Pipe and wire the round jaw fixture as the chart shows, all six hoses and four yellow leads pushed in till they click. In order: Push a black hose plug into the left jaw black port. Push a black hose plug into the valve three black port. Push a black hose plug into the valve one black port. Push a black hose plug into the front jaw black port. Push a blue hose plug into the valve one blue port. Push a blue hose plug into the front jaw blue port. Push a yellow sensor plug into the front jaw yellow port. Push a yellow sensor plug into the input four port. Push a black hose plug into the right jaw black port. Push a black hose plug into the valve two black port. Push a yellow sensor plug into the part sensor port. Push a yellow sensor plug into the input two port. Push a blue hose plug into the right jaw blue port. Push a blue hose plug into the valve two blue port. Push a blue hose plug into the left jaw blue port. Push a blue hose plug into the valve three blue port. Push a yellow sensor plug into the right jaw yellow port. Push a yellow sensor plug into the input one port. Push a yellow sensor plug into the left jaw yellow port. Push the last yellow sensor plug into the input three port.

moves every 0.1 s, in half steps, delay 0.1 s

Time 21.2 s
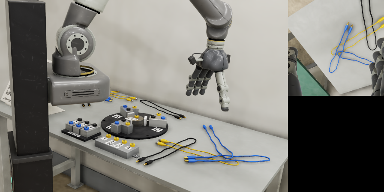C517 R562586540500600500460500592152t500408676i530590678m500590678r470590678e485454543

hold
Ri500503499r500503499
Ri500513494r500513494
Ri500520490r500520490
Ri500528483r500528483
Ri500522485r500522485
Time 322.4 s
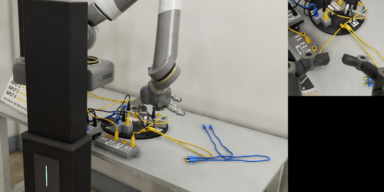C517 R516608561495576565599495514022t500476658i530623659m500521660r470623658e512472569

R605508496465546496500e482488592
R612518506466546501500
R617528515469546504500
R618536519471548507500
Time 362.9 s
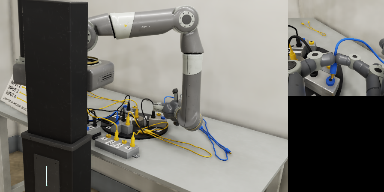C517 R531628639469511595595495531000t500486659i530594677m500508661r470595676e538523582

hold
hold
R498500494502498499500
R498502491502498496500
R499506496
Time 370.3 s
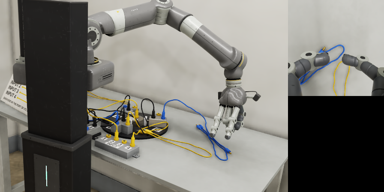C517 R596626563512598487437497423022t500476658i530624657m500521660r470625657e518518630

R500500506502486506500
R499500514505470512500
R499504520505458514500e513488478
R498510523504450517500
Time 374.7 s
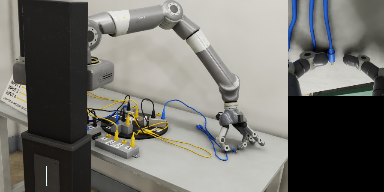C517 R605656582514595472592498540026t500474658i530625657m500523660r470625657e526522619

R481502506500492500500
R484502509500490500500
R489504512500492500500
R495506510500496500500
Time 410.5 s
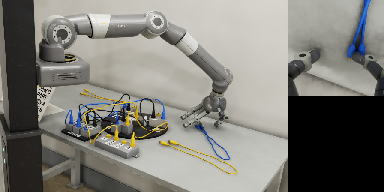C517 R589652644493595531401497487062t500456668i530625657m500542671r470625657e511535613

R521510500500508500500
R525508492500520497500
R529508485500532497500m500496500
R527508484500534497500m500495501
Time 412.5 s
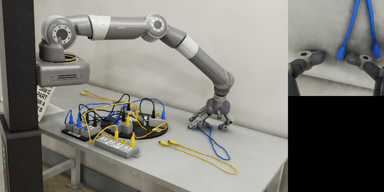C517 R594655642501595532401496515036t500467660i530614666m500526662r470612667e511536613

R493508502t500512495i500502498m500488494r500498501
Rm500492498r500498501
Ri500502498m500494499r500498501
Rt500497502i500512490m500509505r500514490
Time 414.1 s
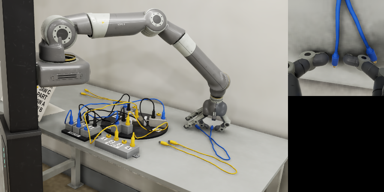C517 R591656639505595531404496528026t500474658i530621660m500524660r470625657e510529614

Ri500504496
R499508502i500504496
Ri500505495
Rt500504500m500495500
Rt500505500i500504497
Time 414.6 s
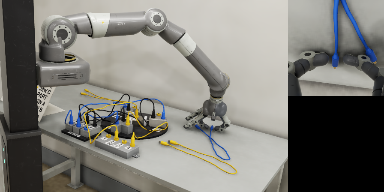C517 R591656639505595531404496528026t500474658i530622660m500524660r470625657e510530614

Ri500503497m500495500
Rt500503500i500502498m500495500
R499506502t500503501m500495500
R499506502501500498500m500495500
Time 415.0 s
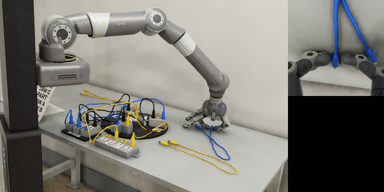C517 R591656639506595531404497528015t500479657i530625657m500517660r470625657e510529614

Rt500503501m500495500
Rt500503500m500495500
Rt500504500m500499500
Rt500504497i500497503m500491494r500497502
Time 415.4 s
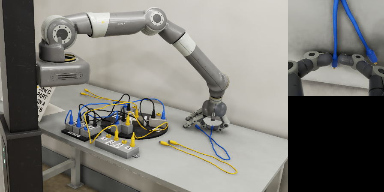C517 R591656639506595531404497528008t500482658i530625656m500513661r470625657e510529614

Rt500510494i500493506m500481488r500494505
Rt500515490m500474481r500493506
Ri500492506m500475483r500492506
Rt500516491i500493506m500474483r500492506
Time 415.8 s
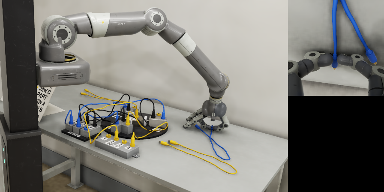C517 R591656639505595531404496528006t500483657i530624658m500512659r470619662e510530614

Ri500492506m500473482r500492506
Rr500492505
Rr500492505
R502500501t500516490r500492505
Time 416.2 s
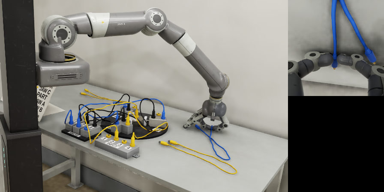C517 R591656639505595531404496528005t500483657i530622659m500512660r470609669e510530614

R493472508501498496500i500492506r500492505
R481438516504496493500r500492504
R460414531508490488500i500492506r500495502
R438410544510486485500t500514491i500492505m500476483r500497501
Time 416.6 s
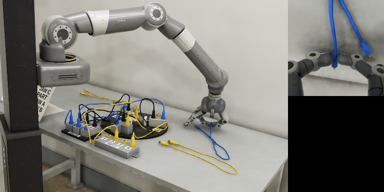C517 R588647641508594533404499526005t500483657i530615664m500511660r470599675e506515615

R425418557513484485500t500516490i500492505m500474481r500496501
R418428562515480486500i500492505
R414436563515478486500i500492504
R410442565517478486500i500493504
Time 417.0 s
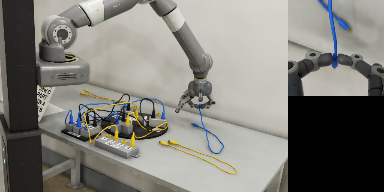C517 R571630654515589544401510513005t500483657i530606670m500511660r470594676e497491610

R409446567520478486500i500493504
R409450567519476487500
R407452568518476489500i500495503
R406454570516478490500
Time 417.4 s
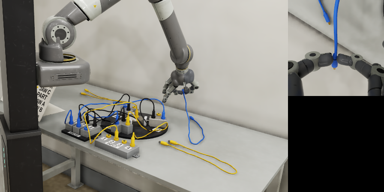C517 R551618670516580558402520498005t500483657i530598675m500511660r470594676e492479601

R403458567513480490500e479470482
R402462566508480491500e473472498
R400464564504484493500t500513492i500497501m500478485r500499501
R395466568500488494500t500510494i500494502m500483489r500496502
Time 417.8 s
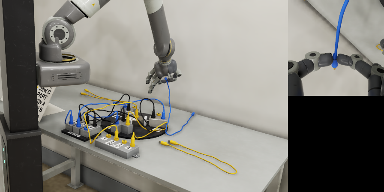C517 R529608685513574566405528486005t500483657i530595676m500511660r470594676e485472601

R392474565491492495500t500507496i500495502m500487492
R391480559483496498500i500499501r500499501
R396486551474502499500t500509495i500502499m500484490r500502499
R403492546467506498500t500511494i500503499m500482489r500503499
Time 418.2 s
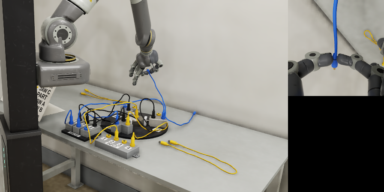C517 R506603698512580559407529479005t500483657i530591678m500511660r470591678e470464611

R415500535464508498500t500512493m500480487e486500522
R436504522463506497500t500514492i500502499m500477485e505512522
R444506513462504499500t500515490m500475482
R449508507457502498500t500516490m500474481
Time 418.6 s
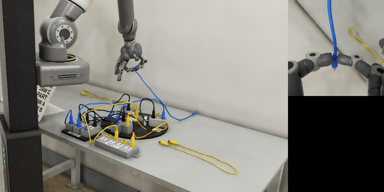C517 R489603704516592536406525476005t500483657i530594677m500511660r470594677e468466616

R456512496451498495500t500517490m500473481
R462514486447494494500
R474516478445492490500
R486520470445488487500
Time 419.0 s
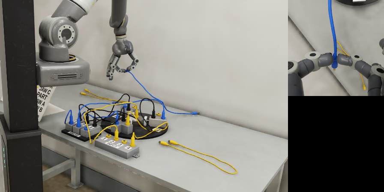C517 R479606702519598501408518466005t500483657i530594676m500511660r470594677e467473629

R494522464446486483500
R502522457447484479500
R506522453449482477500
R510524451450482475500
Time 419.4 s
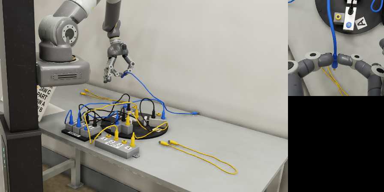C517 R478610693533588466415512449005t500483658i530594676m500511661r470594677e461484645

R513526451452480472500
R515528449454478471500
R513530448455478469500e455570562
R512538449458478466500e451580561
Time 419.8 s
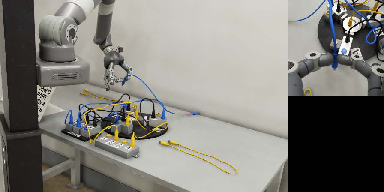C517 R480615681555564446426506433005t500483658i530594676m500511661r470594677e452496658

R513548451462476465500e444590560
R512554458466478469500e446596554
R509558468475484476500e459592541
R507550480486492485500
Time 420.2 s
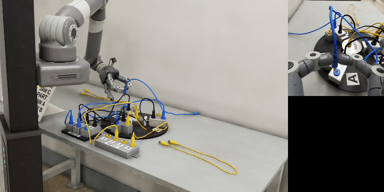C517 R483624671575533443439501421005t500483658i530594676m500511661r470594677e441516669

R505526491495496493500t500515491i500499501m500475483r500499500
R501506498t500513493i500498501m500479487
Rt500511494m500481489
Rt500509496m500485492
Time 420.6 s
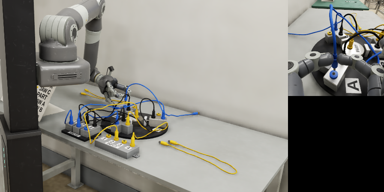C517 R483629670578527444441501419005t500483658i530593677m500511661r470593677e440520671

R499504502i500501500
R492510506498500496500r500501500
R491514508498500493500
R497514503
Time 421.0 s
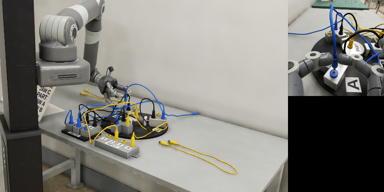C517 R482631671578525443441502419005t500483658i530594677m500511661r470594677e437523672

R503510497
R504508495
R503510497
R499516502t500510494i500500499m500483490
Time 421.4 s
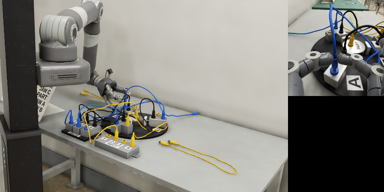C517 R483633671579524443441502419005t500483658i530594677m500511661r470594677e437525672

R496522502t500512493m500481488r500501500
R496522499t500513492i500501499m500478485
R497518500t500515491m500475483
R497518500t500517490m500473481
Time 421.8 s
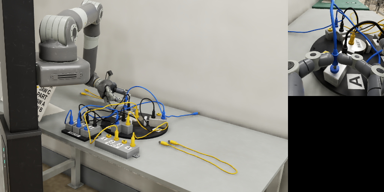C517 R483635671579524443441502419005t500483658i530594676m500512662r470595677e437528672

R497516503t500518488m500470478
R497512503
Rt500518488
hold
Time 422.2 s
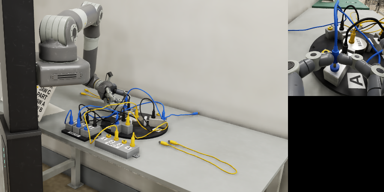C517 R483637671579524443441502419005t500484659i530595676m500512662r470595677e437529673

R496510502
R496502502
R496486502e505486497
R496476502
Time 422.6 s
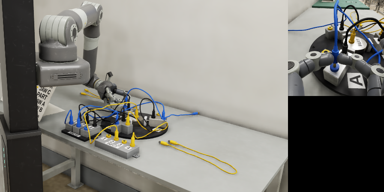C517 R483636671579525443441502419005t500484659i530595676m500512662r470595677e437528672

R498482499t500516490i500498501m500473482r500499500
Rt500513492i500495502m500478486r500497501
Rt500509494m500483490
Ri500499501
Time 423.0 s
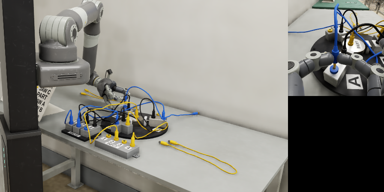C517 R482633671579525444441502419005t500484659i530592677m500512662r470593677e438526672

R500500500495502496500i500502500
R502504501489502488500i500503499r500501499
R500506503483500480500
R499506502481500479500t500511494m500482489r500502499
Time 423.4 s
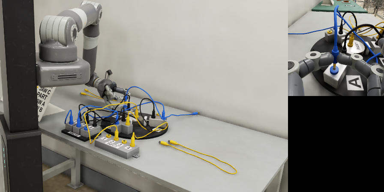C517 R482634671579517441440501420005t500483659i530593677m500511662r470593677e433533674

R497506503486500483500i500501499e468560507
R496506505492500491500t500512493m500479487e492538503
R496508505t500510494m500484490r500499500
R501510498r500499500
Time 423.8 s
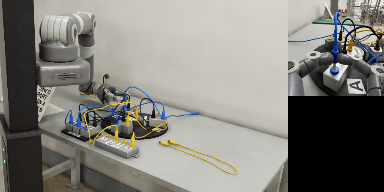C517 R482635672580503440440500420005t500483659i530594676m500511662r470594676e429542674

R505510494e511510499
R507508492r500501500
R505510497
R499514502
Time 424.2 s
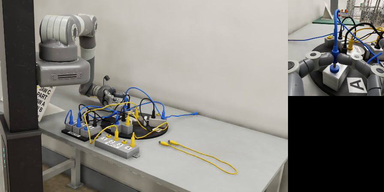C517 R482637671580503440440500420005t500483659i530594676m500511662r470594676e431544674

R497518503t500512493m500481488
R499516502t500513492m500478486
R499512502t500515491m500476484
Rt500517489m500473481
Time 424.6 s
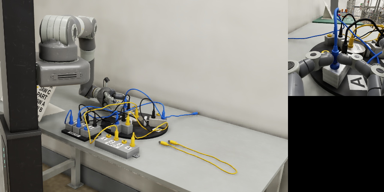C517 R482639671580503440440500420005t500483659i530594676m500511662r470594676e430546674

Rt500518488m500471479
Rt500519488m500470478
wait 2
R500502500t500517488i500503499m500472479r500502499
Rt500508494i500512494m500485488r500513493
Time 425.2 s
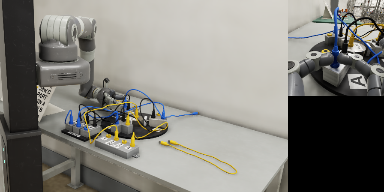C517 R482640671580503440440500420005t500484659i530595676m500512662r470594676e430547674

Rt500497499i500522488m500502496r500521487
Rt500492500i500521487m500510498r500526483
Rt500491500i500516489m500511499r500519487
Rt500493500i500511491r500511491
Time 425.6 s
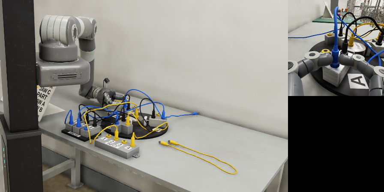C517 R482640671580503440440500420017t500478659i530617663m500519660r470621660e430547674

Rt500497499m500503500
Rt500500499
Ri500502498m500499500
R500498500502500501500t500502500m500500501r500501500
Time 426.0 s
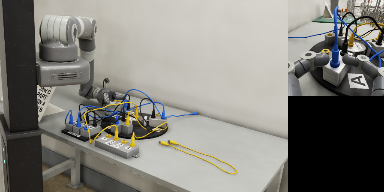C517 R482640671580503440440500420023t500476657i530624657m500522660r470624657e430547674

R503488497508500509500t500504500i500499501m500497499
R508480494514500517500t500500501i500501500m500499500
R511476493516500521500t500502499i500498502m500495498r500497503
R509478492516500521500t500499500i500500499m500500501r500499500e558424484
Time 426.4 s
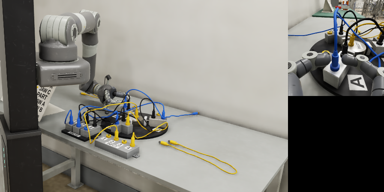C517 R483637670579517442441500420019t500478658i530625657m500520659r470625657e437534673

R504486495510500513500e539456488
Ri500504496m500502501r500502498
Ri500505496r500503497
Rt500504500m500495500
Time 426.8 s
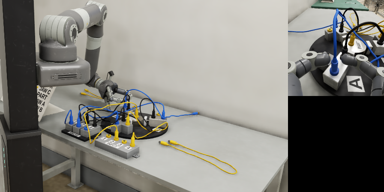C517 R484635670578524443441500419020t500477658i530621660m500520660r470621660e442528672

Rt500505500
Rm500495500r500504496
Rt500504500m500495500
Rt500503500m500495500
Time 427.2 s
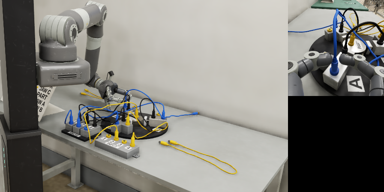C517 R484635670578524442441500420010t500482658i530625657m500515660r470620661e442528672

Rt500500501m500495500
Rt500498500m500495500
Rt500502498i500499501m500495497r500504496
Rt500508496i500496504m500489493r500501499
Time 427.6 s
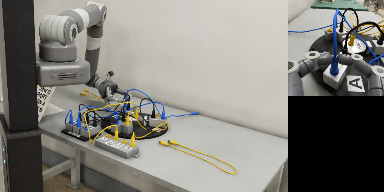C517 R484635670578524442441500420006t500482658i530625657m500511661r470620661e442528672

Rt500512493i500493506m500483488r500497502
Rt500513493i500492507m500481488r500494504
Rt500509496i500492506m500486492r500493505
Rt500507497i500492506m500488494r500496503
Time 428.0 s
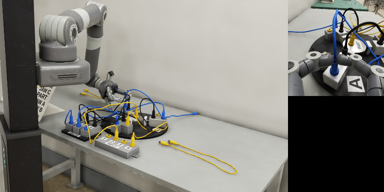C517 R484635670578524442441500420002t500484657i530617664m500509659r470609669e442528672

Ri500492506
Rt500508496i500492505r500501499
R500500500i500493505
R499504502498500496500i500496502
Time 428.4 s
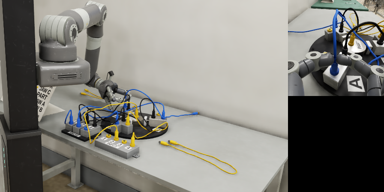C517 R484635670578524442441500420002t500484657i530607671m500510660r470605672e442528672

R497508503498500493500i500496502
R497510503498500496500t500509496i500501499m500486492
R500510500498502499500t500511495i500505497m500483490
R500512500t500512493m500481488
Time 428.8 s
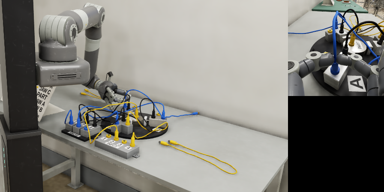C517 R484636670579520442440501420002t500485657i530602674m500510660r470603673e440531672

R498514499t500514492m500478486
R497514497t500515491m500476484
Rt500516490m500474482
hold
R503514497t500516490
